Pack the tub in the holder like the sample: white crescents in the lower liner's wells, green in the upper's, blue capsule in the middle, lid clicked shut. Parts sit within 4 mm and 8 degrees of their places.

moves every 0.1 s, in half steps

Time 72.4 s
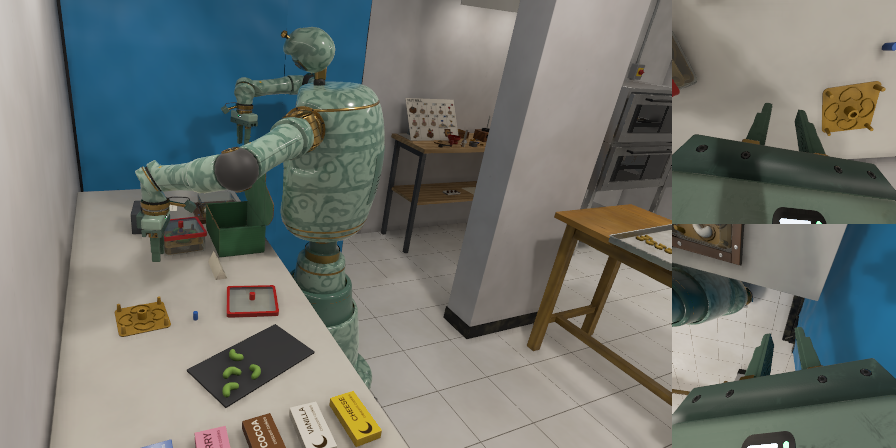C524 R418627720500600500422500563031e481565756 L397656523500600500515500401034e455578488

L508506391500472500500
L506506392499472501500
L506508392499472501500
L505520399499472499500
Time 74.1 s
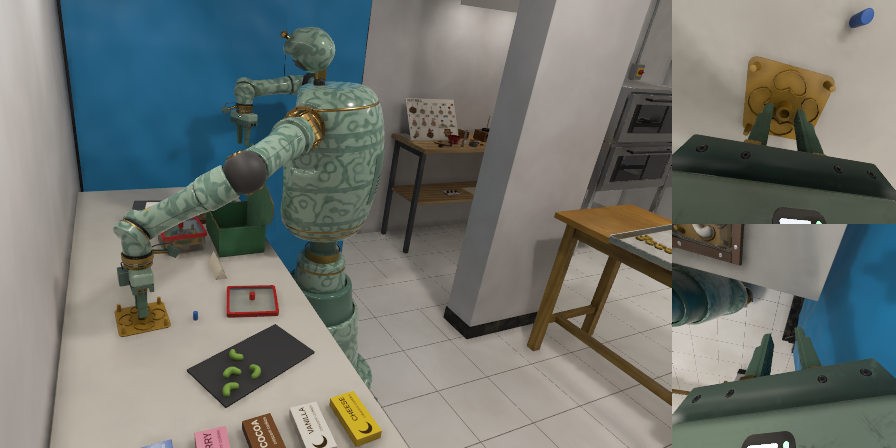C524 R418627720500600500422500563031e481565755 L399674488500600500550500413031e459579487

L500508500501500501496
hold
L501500499500500500496
hold
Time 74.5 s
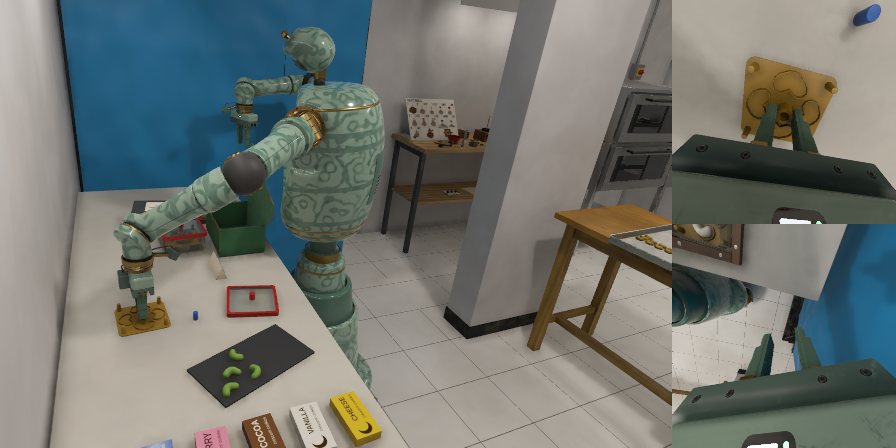C524 R418627720500600500422500563031e481565756 L399676488499600501549501413022e459579487

L500500500500500500496
hold
L501500501500500500496
L501494501
L500466503500500500505
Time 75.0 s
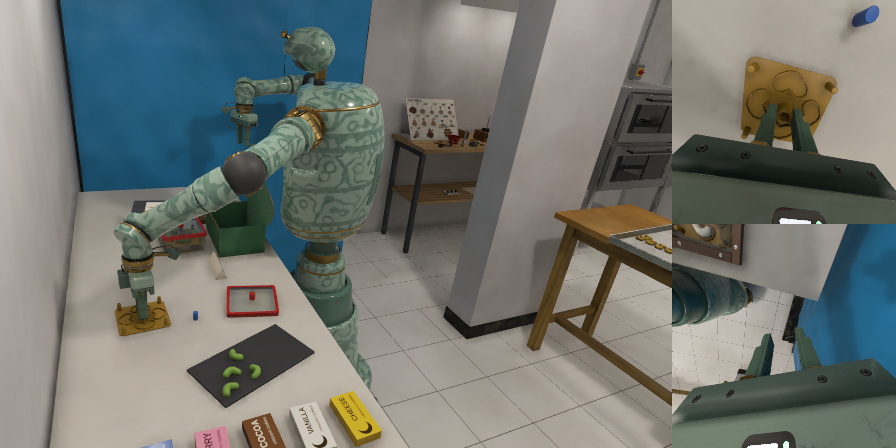C524 R418627720500600500422500563031e481565756 L399676489499600501549501413021e459579487

L500436508
L502418527
L502414547
L501430571500502500500
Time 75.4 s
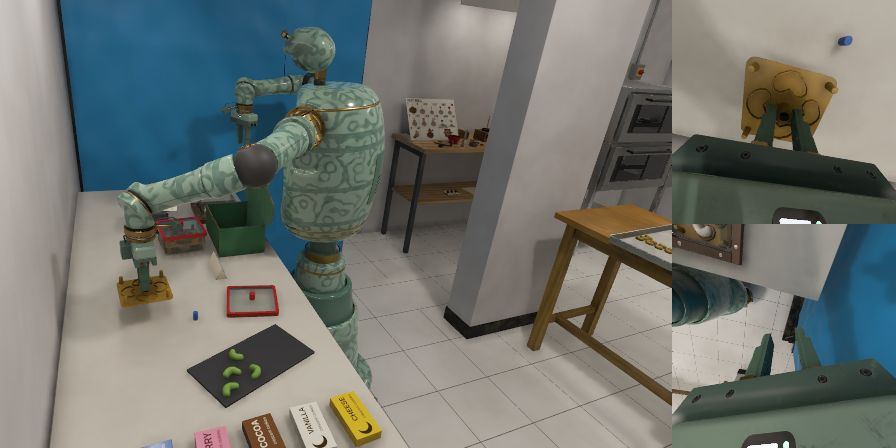C524 R418627720500600500422500563031e481565755 L399657496499600500549501413021e465574485

L499450591
L496472602500502500500
L495486606501504499500
L495494609
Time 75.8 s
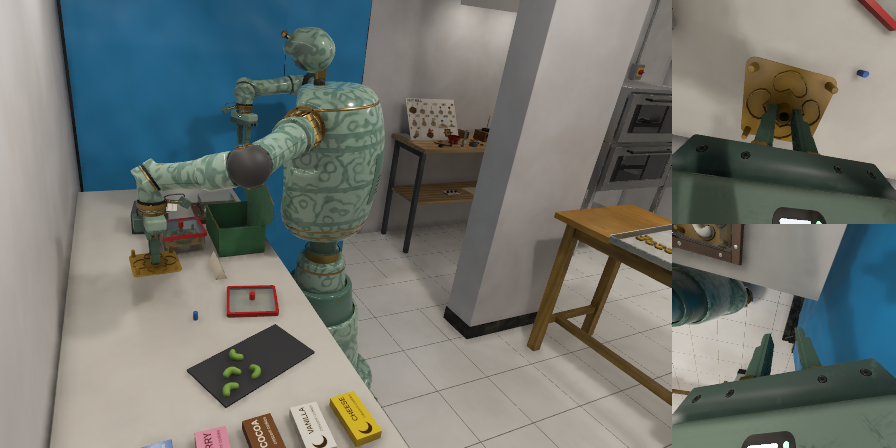C524 R418627720500600500422500563031e481565755 L399652518500600500547500412021e462575486

L495494609500502500500
L495492609e444516521
L494492608500502500500
L494492608
